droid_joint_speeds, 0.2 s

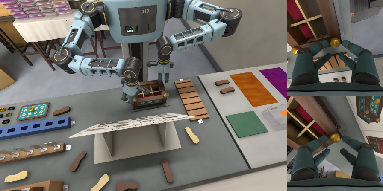R joints 70 32 -75 103 76 -103 106, 434 -105 95, -6 -8 -100, 79 -61 1, 32, tips 18 -24 131, 19 24 131, -19 21 130, -19 -21 130. L joints 96 36 -104 127 -95 84 -106, 344 99 95, 3 9 -100, -96 29 0, 30, tips 19 23 131, 19 -23 131, -19 -17 129, -19 17 129. Torso joints 671. Base. Camera 840 -119 691, -56 11 -82, 20 98 -1

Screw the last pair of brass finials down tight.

[0.13, 0.03, -0.15, 0.05, -0.12, 0.13, -2.07, 0.72, 0.000, 0.000, 0.000, 0.000, 0.000, 0.000, 0.000, 0.007, 0.004, 0.000, -0.007, 0.004, -0.11, 0.03, 0.09, 0.00, 0.13, 0.06, 2.04, 0.73, 0.000, 0.000, 0.000, 0.000, 0.000, 0.000, 0.000, -0.009, 0.006, 0.000, 0.009, 0.006, 0.000, 0.000, 0.000, 0.00]
